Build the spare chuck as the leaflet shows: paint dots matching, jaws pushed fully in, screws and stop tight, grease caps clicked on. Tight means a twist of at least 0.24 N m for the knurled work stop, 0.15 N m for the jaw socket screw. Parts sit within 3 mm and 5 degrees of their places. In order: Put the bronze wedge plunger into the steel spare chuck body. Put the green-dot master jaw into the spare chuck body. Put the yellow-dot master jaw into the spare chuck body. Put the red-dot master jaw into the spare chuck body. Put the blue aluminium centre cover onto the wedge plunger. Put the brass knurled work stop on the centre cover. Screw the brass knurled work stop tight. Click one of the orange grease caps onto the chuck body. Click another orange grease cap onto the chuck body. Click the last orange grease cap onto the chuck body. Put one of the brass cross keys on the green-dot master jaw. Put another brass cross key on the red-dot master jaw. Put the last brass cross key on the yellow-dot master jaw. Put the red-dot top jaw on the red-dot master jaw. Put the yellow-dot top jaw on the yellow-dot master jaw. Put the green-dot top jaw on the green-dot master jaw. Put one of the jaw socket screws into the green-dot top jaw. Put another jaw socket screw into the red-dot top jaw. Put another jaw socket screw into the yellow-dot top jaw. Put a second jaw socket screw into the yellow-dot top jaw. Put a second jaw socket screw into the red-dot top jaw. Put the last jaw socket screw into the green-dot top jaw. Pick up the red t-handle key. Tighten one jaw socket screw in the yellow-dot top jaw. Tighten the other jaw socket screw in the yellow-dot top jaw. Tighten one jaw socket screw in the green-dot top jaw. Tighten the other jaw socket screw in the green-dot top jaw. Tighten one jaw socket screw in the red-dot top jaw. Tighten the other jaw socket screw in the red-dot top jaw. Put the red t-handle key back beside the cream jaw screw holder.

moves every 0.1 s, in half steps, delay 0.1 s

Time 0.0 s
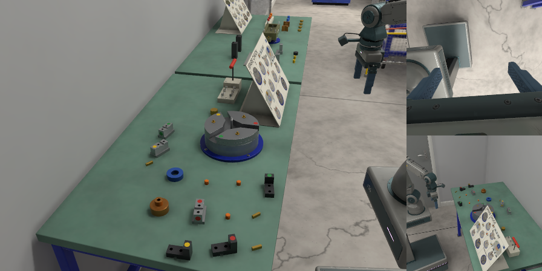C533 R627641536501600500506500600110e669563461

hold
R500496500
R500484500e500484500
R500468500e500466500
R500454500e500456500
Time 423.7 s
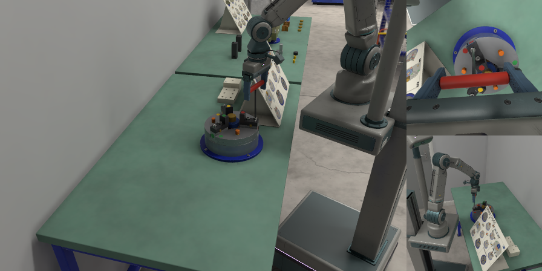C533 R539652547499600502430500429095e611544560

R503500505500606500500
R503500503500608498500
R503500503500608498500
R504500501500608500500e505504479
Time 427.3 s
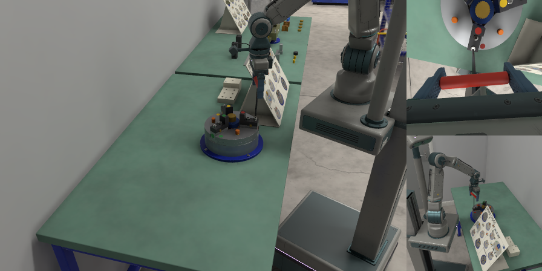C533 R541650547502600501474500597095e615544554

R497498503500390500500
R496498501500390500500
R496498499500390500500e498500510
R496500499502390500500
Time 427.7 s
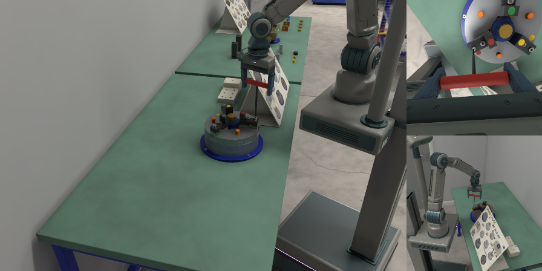C533 R540649548501600501411500546095e613543558

R498500500502390500500
R498500500500390500500
R496500499498390500500
R497498497500390500500
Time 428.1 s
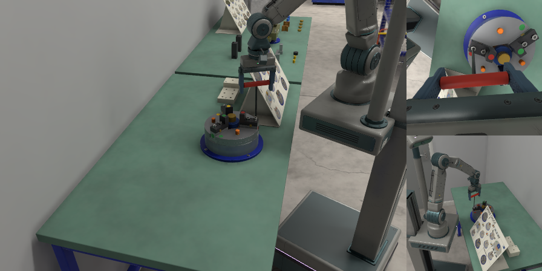C533 R540650547500600502403500475095e613543561

R499498496500390500500e500498508
R501500496500390500500
R501500496500394500500
R500502500500420500500
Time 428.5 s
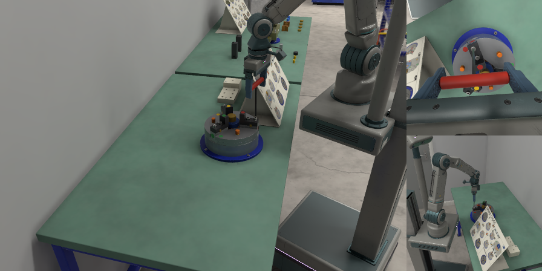C533 R540650546499600501454501411095e612543563

R500504500500450500500
R500510498500476500500
R500514500
R500510500
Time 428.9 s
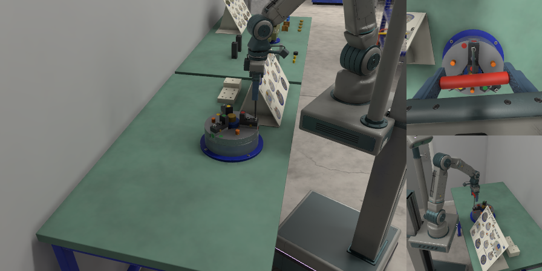C533 R540651546498600501485501401095e611543564

hold
R501500502500500500500
hold
hold
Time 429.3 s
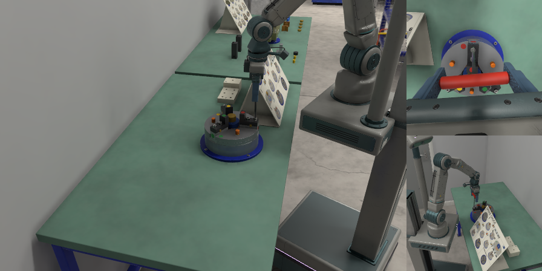C533 R540652546498600500485500401095e611543564

R500496500
R500492502500504500500
R500494502500524500500
R501498502500540500500
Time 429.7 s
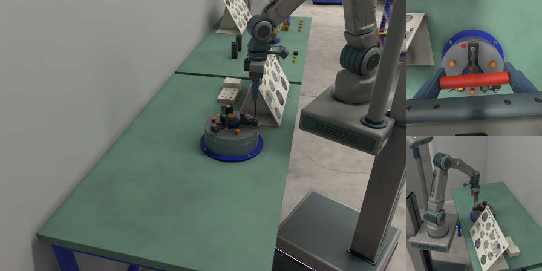C533 R539651547498600500477500403095e611543564

R500504500502530500500
R500506500
hold
hold
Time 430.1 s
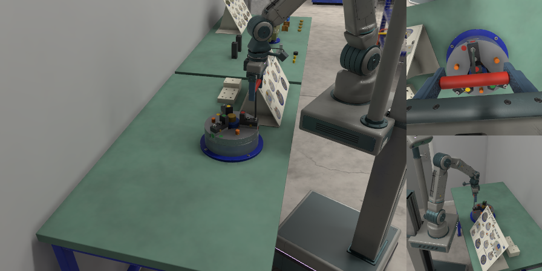C533 R540652546498600501464500407095e611543564

R500492502
R501482502e511496499
R501484502
hold
R498498500
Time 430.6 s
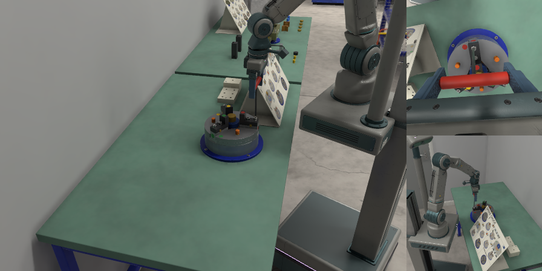C533 R540649547498600501465500407095e613542564

hold
R500500500500498500500
R500502498498486500500
R500504498498474500500
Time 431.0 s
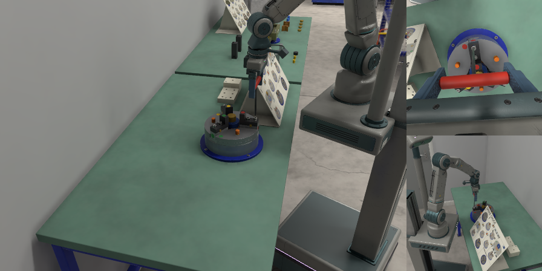C533 R539649547498600501465501406095e612543564

R500508498500468500500
R500510498500466500500
R500512500500478500500
R500512502
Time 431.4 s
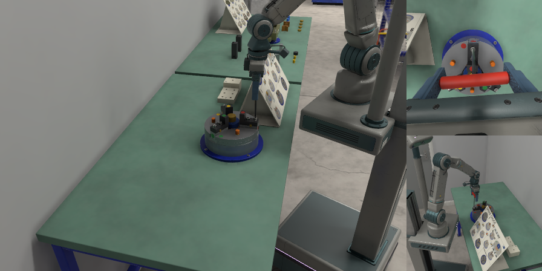C533 R539651546498600500489500401095e611543564

hold
hold
hold
R502500500500516500500
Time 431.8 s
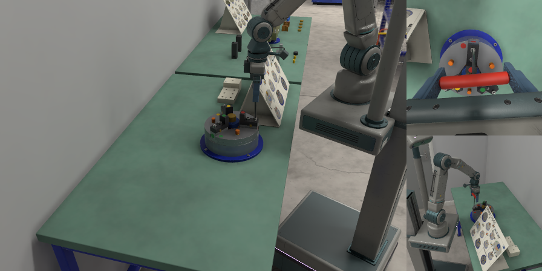C533 R539652546498600500490500400095e610543564

R501500502500536500500
R501500502500564500500
R501500504500590500500e502502484
R501500504500604498500
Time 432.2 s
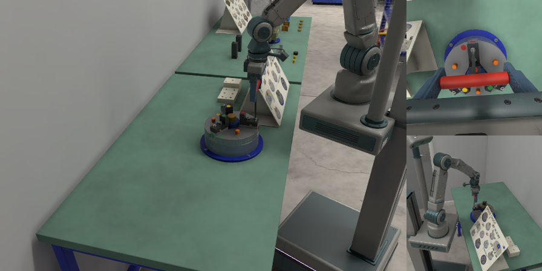C533 R539652546498600500463500407095e611543563

R501500502500606498500
R503500503500606498500
R503500503500606498500e504504483
R503498503500606498500
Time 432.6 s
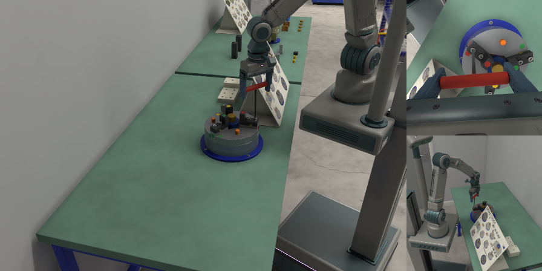C533 R540653547499600502408500461095e611543560

R504498501500606498500
R506498501500606500500e505502481
R506498501500606500500
R504498499500606500500
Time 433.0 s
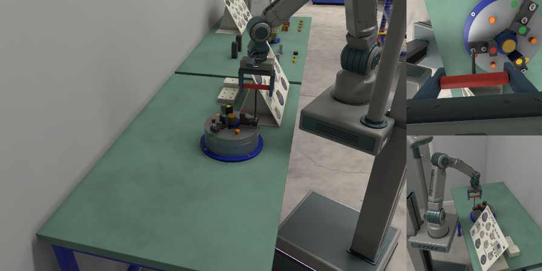C533 R540653548501600502412500548095e613544555

R504498499500606498500
R504498499500604500500e506504477
R505498497500606500500
R503498497500606500500
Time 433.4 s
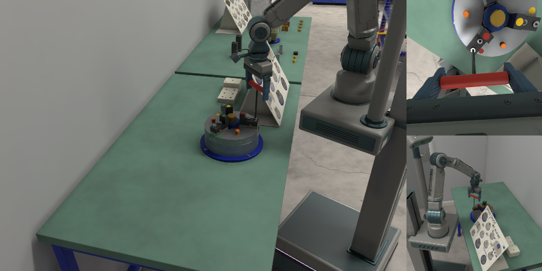C533 R541653547502600501464500593095e613545552

R501498496498606500500e507508473
R501498496498606500500
R501498496500606500500
R501498496500604500500e509512463
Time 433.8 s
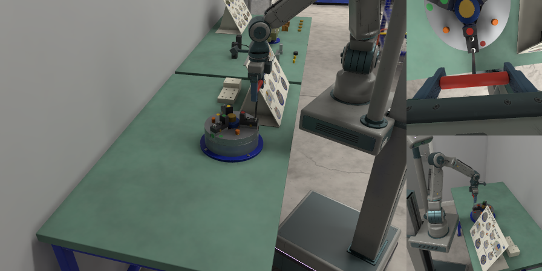C533 R541653547502600500551499586095e615547545

R499498498500604500500
R499498498500606500500
R499500498500606500500e508522451
R499500498502606500500
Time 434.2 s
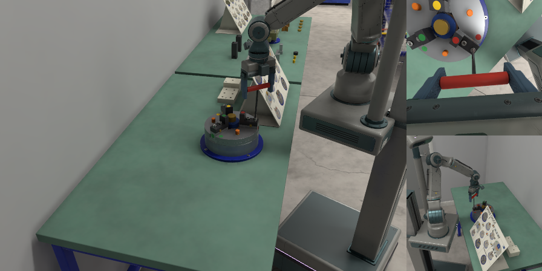C533 R541653546501600498597499523095e617551535

R499500498502606500500
R498500500502606500500
R498498501500596500500e503518470
R500488502502546500500
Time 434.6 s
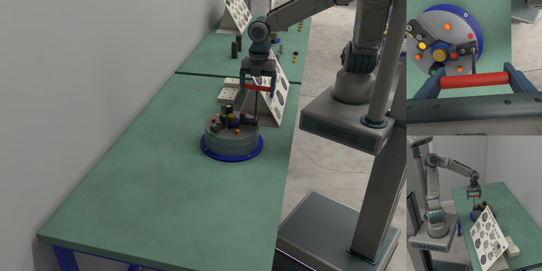C533 R541653546499600499585500447095e618557525

R501480502500486500500
R504484501500436500500
R504496501500404500500
R502500500500392500500
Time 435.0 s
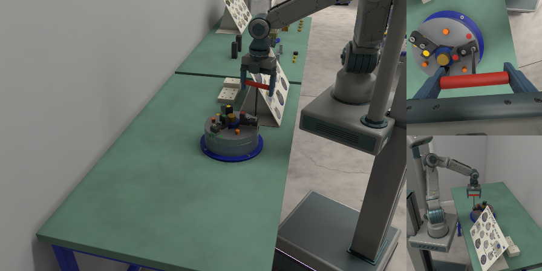C533 R541650546499600499594500465095e619552533

R503500503500390500500
R503498503500390500500
R503498503500390498500e492484541
R501498502500392498500
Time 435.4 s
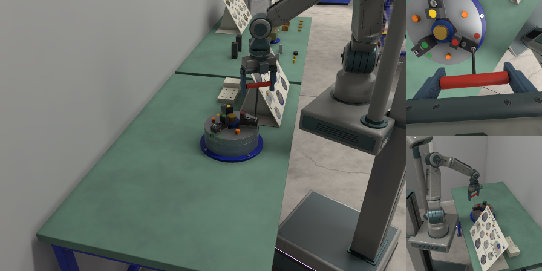C533 R541650546500600499593500536095e617547543

R501500504500392500500
R501500504498390500500e494492532
R501498504498390500500
R498498501500390500500
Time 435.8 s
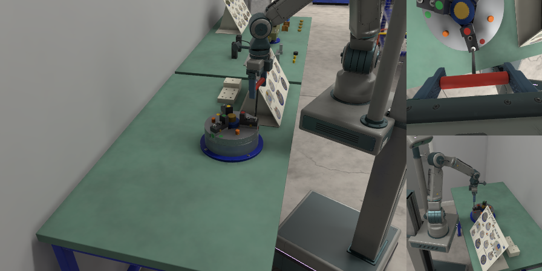C533 R542650547502600500536500593095e616545550

R497500503500390500500
R497500503500390500500e496496516
R497498503500390500500
R498498501500388500500
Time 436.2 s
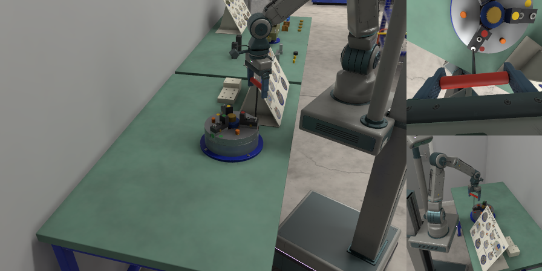C533 R541650547502600501446500584095e614544556

R496500501500388502500
R496500501500390502500e497498512
R498500500500390500500
R497500497500390500500
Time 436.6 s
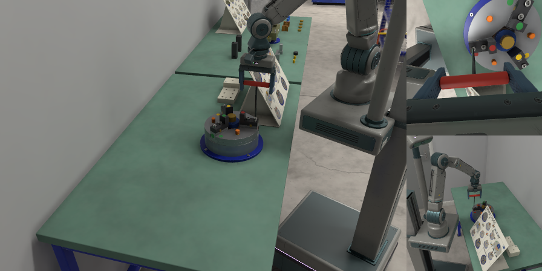C533 R540650548500600502401500516095e613543559

R496498499500390500500
R499498498500390500500
R499500496500390502500e500498508
R499500496500390502500
